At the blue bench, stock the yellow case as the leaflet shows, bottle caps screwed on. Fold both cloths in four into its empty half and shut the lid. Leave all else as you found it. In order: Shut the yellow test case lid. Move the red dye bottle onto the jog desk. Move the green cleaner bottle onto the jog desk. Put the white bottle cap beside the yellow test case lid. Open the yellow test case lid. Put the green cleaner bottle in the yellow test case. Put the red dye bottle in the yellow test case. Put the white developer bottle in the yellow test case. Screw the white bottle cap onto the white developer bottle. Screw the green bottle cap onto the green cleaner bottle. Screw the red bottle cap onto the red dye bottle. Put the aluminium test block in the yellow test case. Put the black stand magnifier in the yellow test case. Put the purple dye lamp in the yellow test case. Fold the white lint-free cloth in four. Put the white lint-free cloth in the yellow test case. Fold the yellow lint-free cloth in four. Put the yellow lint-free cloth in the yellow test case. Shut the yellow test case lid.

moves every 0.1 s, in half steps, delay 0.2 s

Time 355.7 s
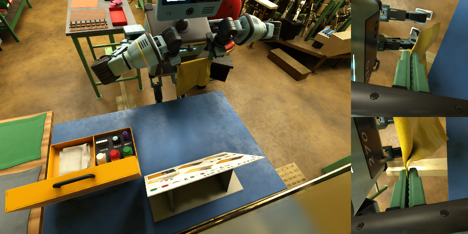C552 R503643449505589544536540416002e432621403 L556641466488591539529541413002e631605475

hold
hold
L500502500
hold
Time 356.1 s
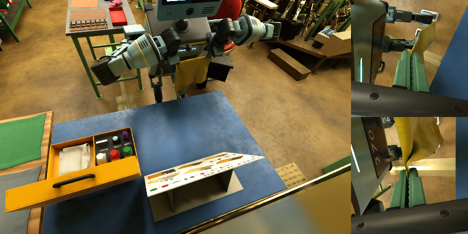C552 R502643450505589545536541416002e431622403 L556641467487590541528543414002e631606475

hold
hold
hold
hold
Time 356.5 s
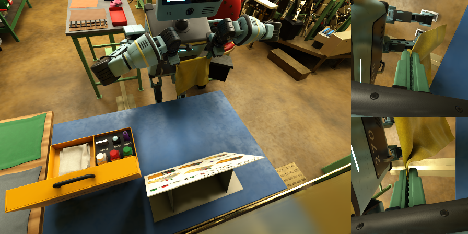C552 R502643450505589545536541416002e431622403 L556641467487590541528543414002e631606475

hold
hold
hold
hold
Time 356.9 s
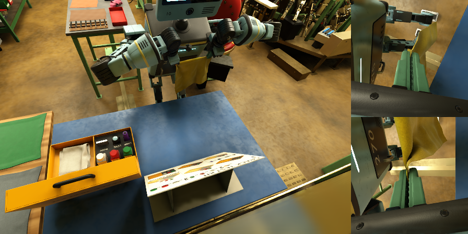C552 R502643450505589545536541416002e431622403 L556641467487590541528543414002e631606475

R499512502502500501500 L501510503
R499526506 L499524506
R499536506 L498536508
R497542505 L498542508
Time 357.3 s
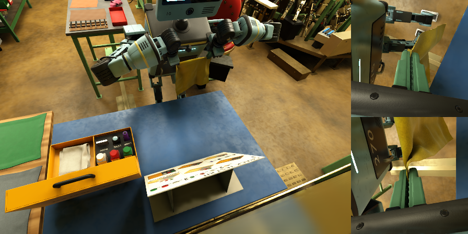C552 R502647451505589546536542417002e431624403 L555645468487591541528543414002e632607475

R498546504 L500546504500502500500
R499546502e491520500 L499546502e506520496
R500546500 L501546498e503514497
R499546497 L502546496
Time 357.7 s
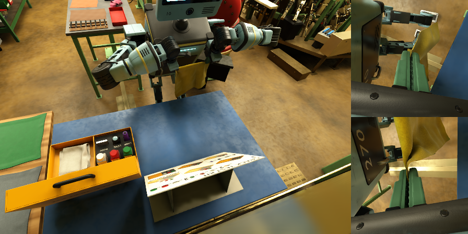C552 R502657452505589546536542417002e430629403 L555655469487590541527543414002e633612474

R502546492 L503546495497500501500
R504544486498500499500 L503546488
R507540481495500497500 L507542481496500498500
R508538473492502498500 L508538473493500497500
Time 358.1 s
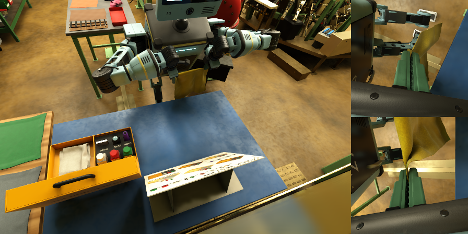C552 R503667450505589546536541416002e428635403 L556665467487591540527542413002e634617473

R509534467492502498500 L511534467491500496500
R510528463492502498500 L512530464493500497500
R512524459490502498500 L514524460492500498500
R513520458490502498500 L515520458490500498500e498498499
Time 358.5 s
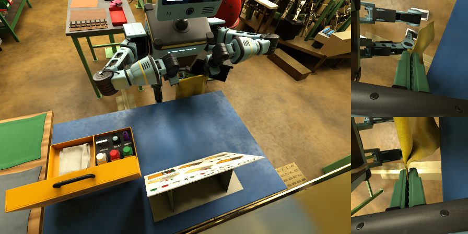C552 R505674442507591540535535413002e428638403 L558672460489593534528536411002e634621472

R514514456491502496500 L514514456488500497500e498494499
R515510454491502496500 L515510454489500495500
R515508454490502498500 L515506454491500496500
R516506455490502498500e505492498 L515506454490500498500
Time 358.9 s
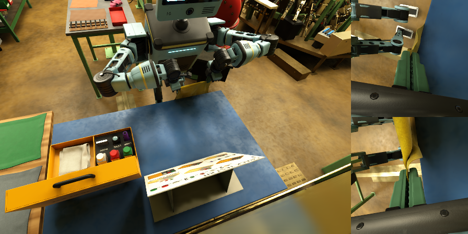C552 R508677432510594534535528411002e428640403 L561675450492596527529529409002e634621471

R516506455490502498500 L516506455490500498500
R515506454488502497500 L516506455491500496500
R515506452488502497500 L515506454491500496500
R515506454491502496500 L515506454490500498500
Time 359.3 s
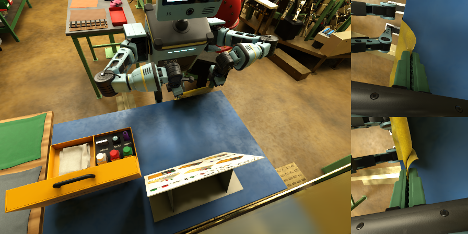C552 R511678424512595527534522409002e429639402 L564676441493597521530522407002e633622470

R515504454491502496500 L515506452490500498500e495494496
R515504454490502498500 L515504452490500498500e495494496
R515504454492502498500 L515502454491500496500
R515504454492502498500 L515504454491500496500
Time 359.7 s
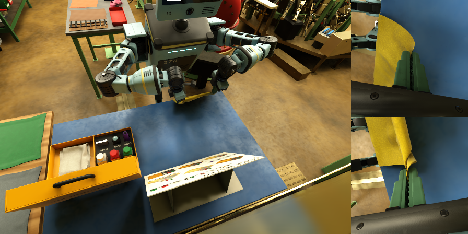C552 R515679412515597520533514407002e430639402 L568678429495599514530515406002e632621468

R515502452490502498500 L515502454490500498500
R515504454493502497500 L515502454490500498500
R515502454493502497500 L515502454491500496500
R515502454492502498500 L515502454493500497500
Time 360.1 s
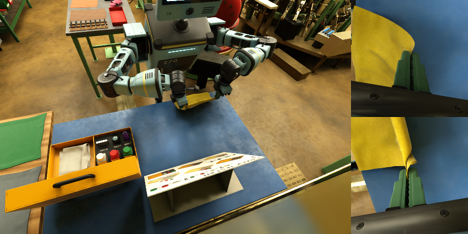C552 R518680403517597515532509406002e433639401 L571678420497600508530508405002e630622466

R515502454490500498500 L515502454492500498500e489494491
R514502456492500498500 L516502455492500498500e491496491
R510500463495502497500 L512500464493500497500
R508500473495502497500 L507500475495500497500
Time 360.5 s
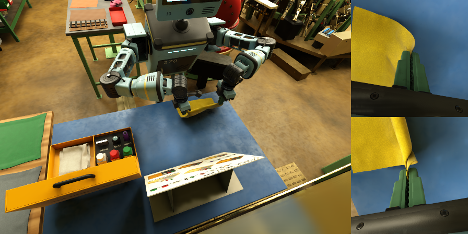C552 R521680393518598509532503405002e436639401 L574679410499600503530503405002e628622464

R504502486 L504500486
hold
hold
hold
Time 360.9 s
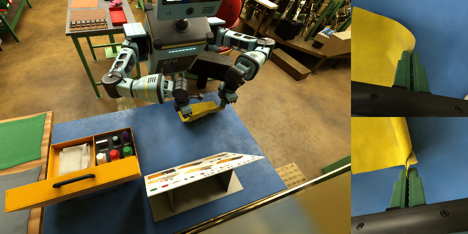C552 R523680389519598507531500405002e437639401 L575679406500600500530500405002e627622463

hold
R501504503499506502500 L503510497
R502508505498510504500 L506520496498500499500
R503510508498510504500 L509524495
R504508511498512504500 L507522499
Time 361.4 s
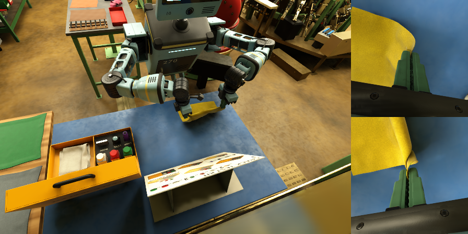C552 R523682390518598505526500404002e437639401 L576681406500600500530500405002e627624463

R498508523499516506500 L502516510
R493506539499518506500e496490500 L497512525
R492504547499518506500 L496512533
R491504549499518506500 L496512533
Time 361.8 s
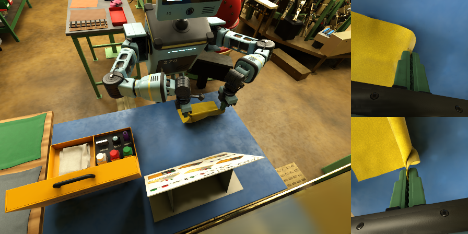C552 R522683396515599502515500401002e438638400 L576685409500600499530499405002e629626464

R491510544499516506500 L495516531e512502512
R489516539499514506500 L495518531e510498511
R490518537501514507500 L495518531
R491518540501516507500 L493518530
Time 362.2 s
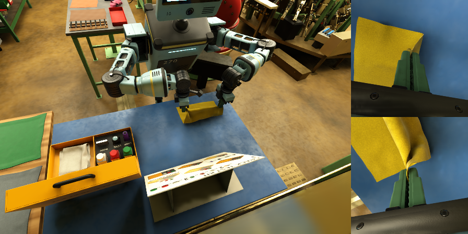C552 R520686406510600500502500400002e438638400 L575688416500600499530499405002e631626467

R491518540501516507500 L493520530
R491518538502514505500 L496518529
R492518532500512504500 L495516524
R493520525500512504500 L495514520
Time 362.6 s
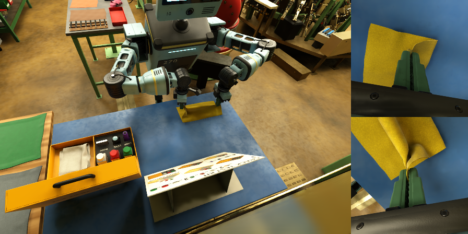C552 R518689413506600500492500400002e439639400 L574692422500600499530499405002e634628469

R494520523502510505500 L496514518
R494518522502510505500 L496516518
R494518522500510504500 L496516518
R494518522500510504500 L495516515
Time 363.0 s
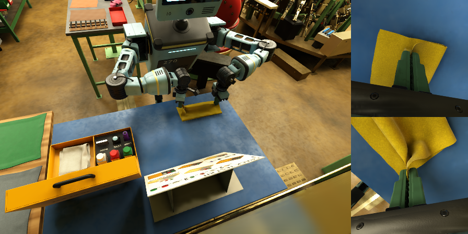C552 R517693418502600500484500401002e441641400 L572695426500600499530499405002e635630470

R496518514 L497516512
R497518505 L500516504
R498518504 L499518502
R499516502e500502500 L499516502
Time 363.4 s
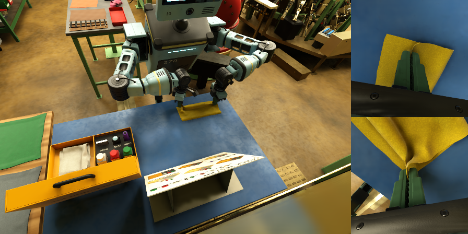C552 R516697422500600500479500402002e442643400 L572699429500600499530499405002e635632470

R499510502 L500510500
hold
hold
R498500499
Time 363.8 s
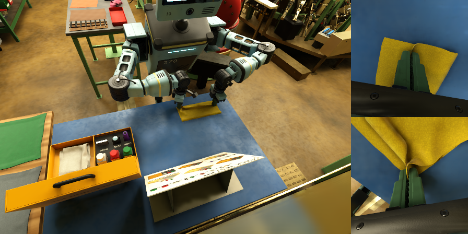C552 R516700422500600500479500402002e442644400 L572701429500600500530500405002e635633470

R498500499500500500521
hold
R500496500500500500516
R497486501
R496478500
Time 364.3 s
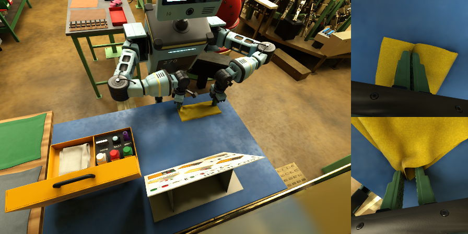C552 R516699422500600500479500402028e442643400 L572701429500600500530500405002e635633470

R493474501
R493474501
R495474502
R496472500500500500503
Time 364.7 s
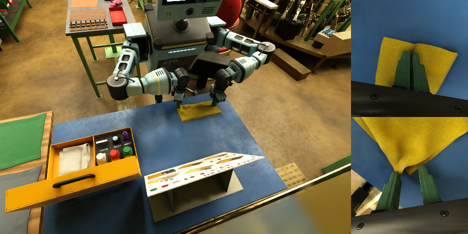C552 R515695422500600500479500402028e441641400 L572701429500600500530500405002e635633470

R495472502
R495474502
R497480501
R498486499
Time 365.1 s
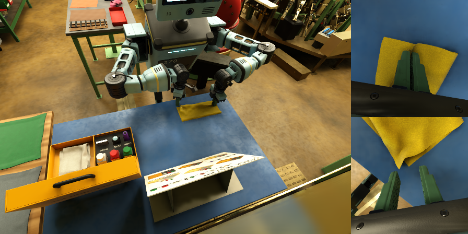C552 R514689423500600500479500402031e440638400 L572701429500600500530500405002e635633470

R500492500
hold
hold
hold
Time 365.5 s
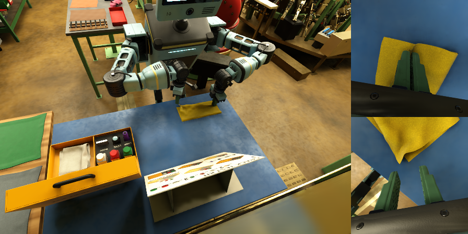C552 R513686423500600500479500402031e440636400 L572701429500600500530500405002e635633470

hold
L500502500
L500504500
L500504500
L500504500
L500504500
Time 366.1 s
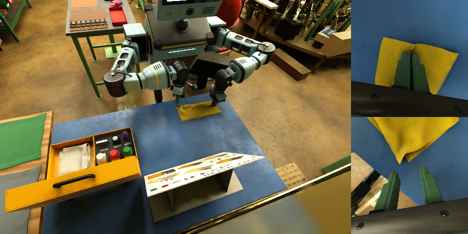C552 R513686423500600500479500402031e440636400 L572702429500600500530499405002e635633470

L498504504500500500510
L498502508500500500508
L498502510500500500516
L498500510
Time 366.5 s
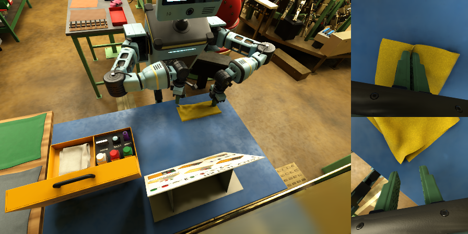C552 R513686423500600500479500402031e440636400 L571702430500600500530500405009e635634470

L498500508500500500514
L498500508
L497498507
L498494504
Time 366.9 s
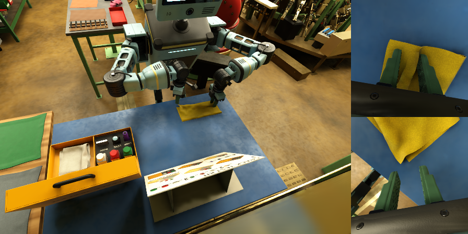C552 R513686423500600500479500402031e440636400 L571702432500600499531499405026e636634471

L500494500
hold
hold
L500496500
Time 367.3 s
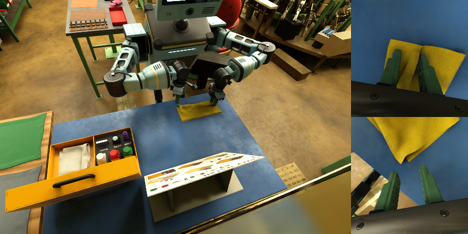C552 R513686423500600500479500402031e440636400 L571701432500600499530499405026e636633471

L501494498500498500495
L500490496
L501490494502500501491
L502494492
L505500489500500500487
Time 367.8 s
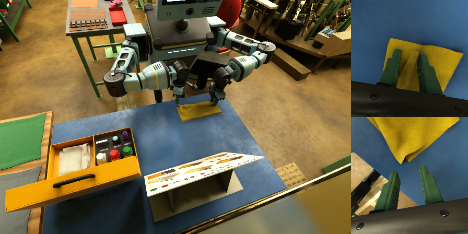C552 R513686423500600500479500402031e440636400 L571700431500600500531500405026e636632471

L505502489
L502504492
L500508496
L501512498
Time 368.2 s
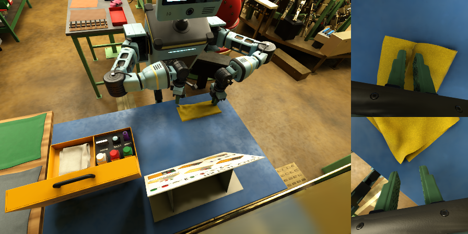C552 R513686423500600500479500402031e440636400 L572700429500600500531500405013e635633470

L500512500
L500508500
hold
hold
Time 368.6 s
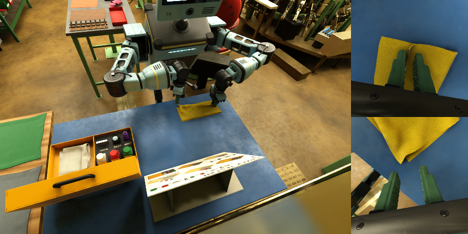C552 R513686423500600500479500402031e440636400 L572702429500600500531500405013e635634470

hold
L500502500
L500504500
L500504500
L500506500
hold
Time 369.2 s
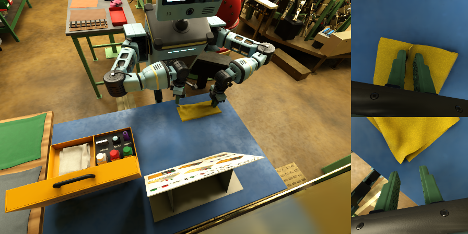C552 R513686423500600500479500402031e440636400 L572702429500600500531500405012e635634470

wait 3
L499504502500500500507
L500504504
L498504508500500500511
L498504508
L498506508503500499506
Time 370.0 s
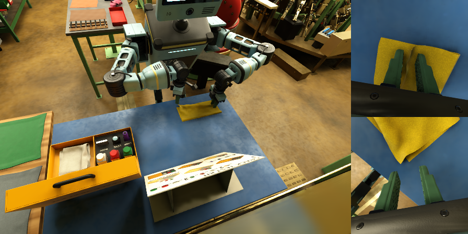C552 R513686423500600500479500402031e440637400 L572702429500600500531500405025e635634470

L498506508
L498506508500500500507
L498506510
hold
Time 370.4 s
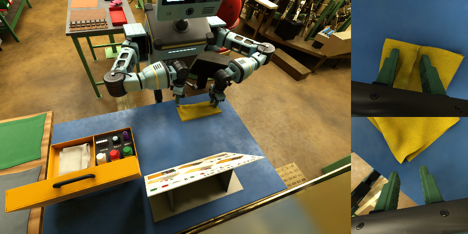C552 R513686423500600500479500402031e440636400 L571702431500600500531500405038e635634471

L498504504
L498504504
hold
hold
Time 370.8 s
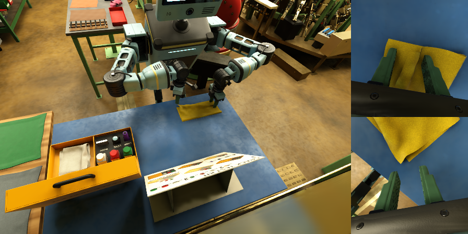C552 R513686423500600500479500402031e440637400 L571702432500600499532499405039e636634471

hold
L500494500502502501500
L500480500504502502497
L495468496
L488462492501500498496
L483460490501502498500
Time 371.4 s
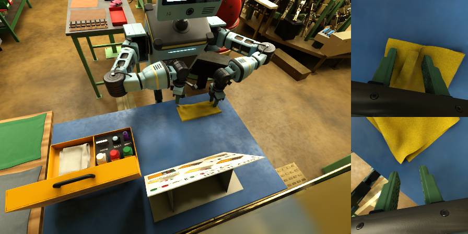C552 R513686423500600500479500402031e440636400 L570699431499600501531501405036e635633471

L481464489
L484472492
L487478494
hold
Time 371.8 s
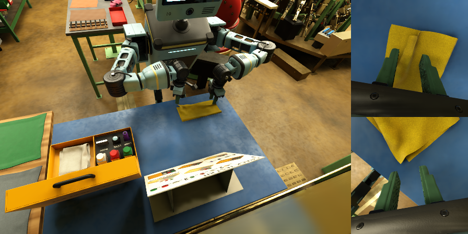C552 R513686423500600500479500402031e440636400 L567692429500600501530501405032e632629467

L498498499500500500497
L500500500
hold
hold
